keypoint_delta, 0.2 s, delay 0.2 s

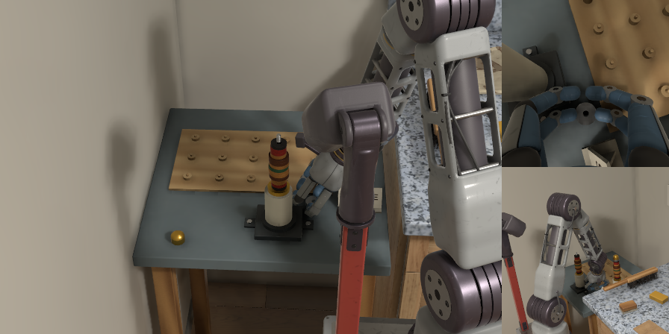R 81 1114 1244, -46 87 17, 33 -1 94, 6, tips 19 -14 128, 18 8 127, -18 21 129, -18 -20 130. Camera 1118, -1 64 77, 100 2 0

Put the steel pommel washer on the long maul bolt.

R501469500499498503496499494t500500500i500500501m500493498r500507497
